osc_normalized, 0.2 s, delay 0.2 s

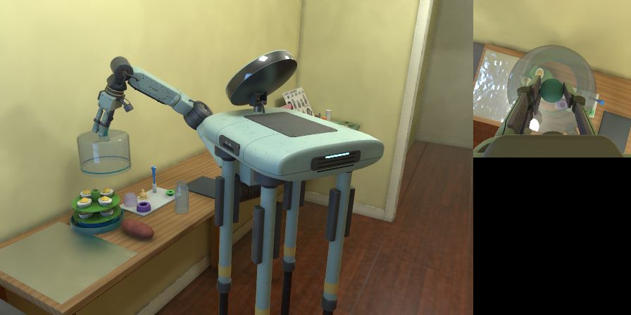R 559 432 363, 29 28 -91, 71 -70 1, 40. Base. Camera -940 686 755, 83 -46 -33, -48 -88 3

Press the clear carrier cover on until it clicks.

[-0.087, 0.099, -0.103, -0.002, 0.005, 0.078, 0.50, 0.000, 0.000, 0.000]
